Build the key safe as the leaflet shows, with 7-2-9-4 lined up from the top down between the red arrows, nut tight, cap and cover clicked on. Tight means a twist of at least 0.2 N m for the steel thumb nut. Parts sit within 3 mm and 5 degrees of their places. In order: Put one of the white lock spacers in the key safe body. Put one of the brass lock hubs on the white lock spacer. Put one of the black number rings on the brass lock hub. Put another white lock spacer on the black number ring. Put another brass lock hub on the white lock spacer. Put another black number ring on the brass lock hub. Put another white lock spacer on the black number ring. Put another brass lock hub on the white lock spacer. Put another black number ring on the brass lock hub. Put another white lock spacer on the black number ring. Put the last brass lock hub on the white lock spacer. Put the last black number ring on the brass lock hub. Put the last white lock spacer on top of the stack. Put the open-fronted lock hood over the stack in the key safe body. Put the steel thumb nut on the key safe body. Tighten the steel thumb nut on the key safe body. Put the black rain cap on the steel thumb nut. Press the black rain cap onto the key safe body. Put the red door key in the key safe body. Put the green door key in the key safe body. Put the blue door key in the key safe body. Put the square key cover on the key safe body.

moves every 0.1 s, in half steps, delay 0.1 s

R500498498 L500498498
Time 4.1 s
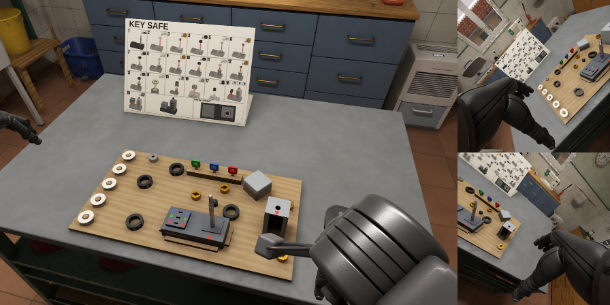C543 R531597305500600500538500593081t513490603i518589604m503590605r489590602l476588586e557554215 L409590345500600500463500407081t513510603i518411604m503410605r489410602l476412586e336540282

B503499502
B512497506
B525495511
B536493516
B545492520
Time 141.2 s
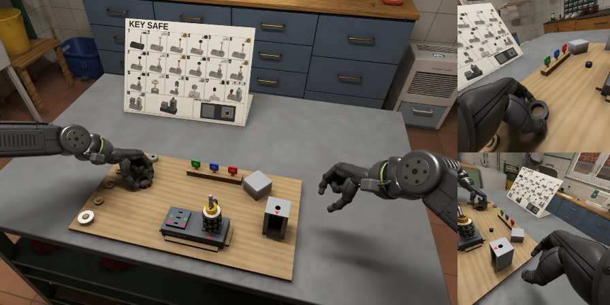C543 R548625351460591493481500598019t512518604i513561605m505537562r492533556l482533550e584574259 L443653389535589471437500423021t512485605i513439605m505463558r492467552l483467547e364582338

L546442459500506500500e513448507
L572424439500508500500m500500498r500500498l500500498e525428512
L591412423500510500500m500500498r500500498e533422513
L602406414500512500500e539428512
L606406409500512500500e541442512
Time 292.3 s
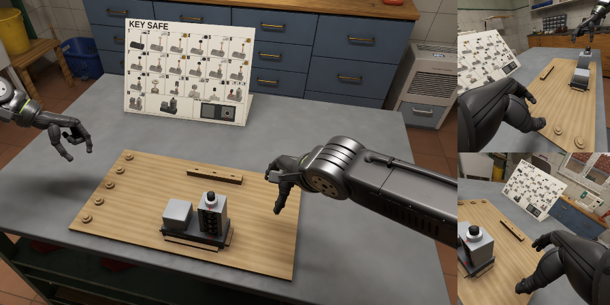C543 R528622352469595497492500600070t512498605i519580606m506580606r492534555l482533550e581567266 L411625385533585458421501439018t512482605i512439606m505464562r492466555l482467550e347578323

R628516491500480518500
R596512493499484514500
R562508496499488508500
R534504497
hold
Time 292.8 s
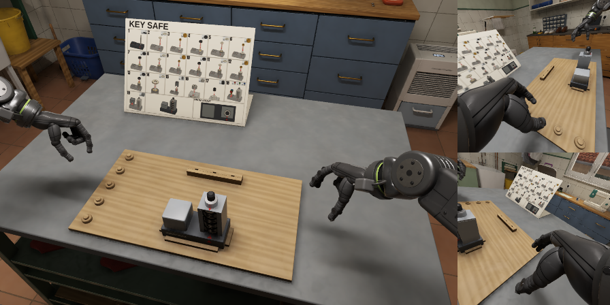C543 R547625351460592493482500598070t512498605i519580606m506580606r492534555l482533550e584573259 L411625385533585458421500439018t512482605i512439606m505464562r492466555l482467550e347578323

hold
hold
hold
hold
hold
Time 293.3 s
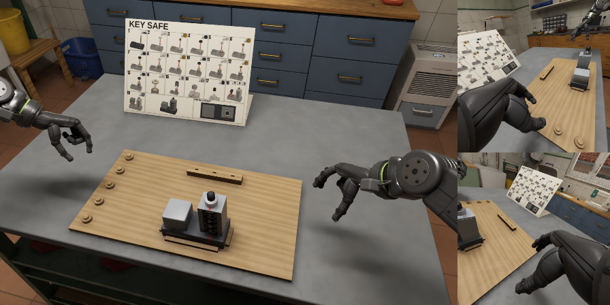C543 R548625351460592492481500598070t512498605i519580606m506580606r492534555l482533550e584574259 L411625385533585458421501439018t512482605i512439606m505464562r492466555l482467550e347578323

hold
hold
hold
hold
hold
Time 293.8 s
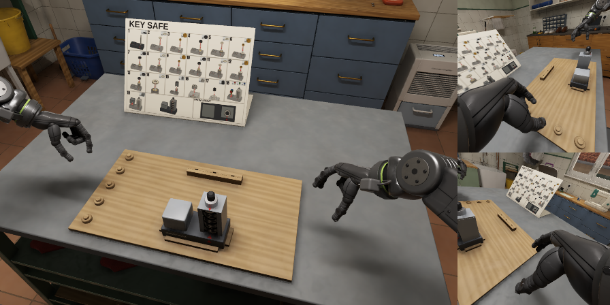C543 R548625351461592492481500598070t512498605i519580606m506580606r492534555l482533550e584574259 L411625385533585458421500439018t512482605i512439606m505464562r492466555l482467550e347578323

done
